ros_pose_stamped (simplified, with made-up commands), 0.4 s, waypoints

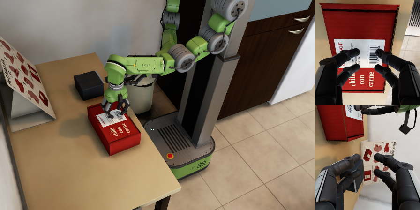R 477 67 151, 96 4 -28, 28 1 96, 26, tips 18 -21 147, 18 21 147, -18 21 147, -18 -21 147. L 584 214 107, 1 -2 -100, -100 -4 -1, 30, tips 18 23 147, 18 -23 146, -18 -24 147, -18 23 146. Base. Camera 943 1053 1062, -40 -59 -70, -87 47 11
right_pose: {position: {x: 0.4771, y: 0.0670, z: 0.1514}, orientation: {x: 0.554, y: 0.576, z: 0.433, w: 0.417}}
right_gripper: {position: 0.0258}
right_thumb: {thumb_x: 0.0185, thumb_y: -0.0212, thumb_z: 0.1469}
right_index: {index_x: 0.0184, index_y: 0.0206, index_z: 0.1469}
right_middle: {middle_x: -0.0184, middle_y: 0.0208, middle_z: 0.1468}
right_ring: {ring_x: -0.0184, ring_y: -0.0208, ring_z: 0.1466}
left_pose: {position: {x: 0.5836, y: 0.2138, z: 0.1068}, orientation: {x: 0.721, y: -0.692, z: 0.008, w: 0.003}}
left_gripper: {position: 0.0304}
left_thumb: {thumb_x: 0.0182, thumb_y: 0.0232, thumb_z: 0.1469}
left_index: {index_x: 0.0184, index_y: -0.0232, index_z: 0.1463}
left_middle: {middle_x: -0.0184, middle_y: -0.0238, middle_z: 0.1471}
left_ring: {ring_x: -0.0184, ring_y: 0.0232, ring_z: 0.1464}
base: {forward: 0.0000, left: 0.0000, turn_left: 0.000}

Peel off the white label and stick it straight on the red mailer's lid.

right_pose: {position: {x: 0.4762, y: 0.0672, z: 0.1518}, orientation: {x: 0.554, y: 0.576, z: 0.434, w: 0.417}}
right_gripper: {position: 0.0259}
right_thumb: {thumb_x: 0.0185, thumb_y: -0.0213, thumb_z: 0.1469}
right_index: {index_x: 0.0184, index_y: 0.0207, index_z: 0.1468}
right_middle: {middle_x: -0.0184, middle_y: 0.0209, middle_z: 0.1468}
right_ring: {ring_x: -0.0184, ring_y: -0.0202, ring_z: 0.1467}
left_pose: {position: {x: 0.5782, y: 0.2909, z: 0.1656}, orientation: {x: 0.721, y: -0.692, z: 0.035, w: 0.033}}
left_gripper: {position: 0.0309}
left_thumb: {thumb_x: 0.0182, thumb_y: 0.0233, thumb_z: 0.1469}
left_index: {index_x: 0.0184, index_y: -0.0228, index_z: 0.1469}
left_middle: {middle_x: -0.0184, middle_y: -0.0228, middle_z: 0.1461}
left_ring: {ring_x: -0.0184, ring_y: 0.0230, ring_z: 0.1464}
base: {forward: 0.0001, left: 0.0000, turn_left: 0.000}
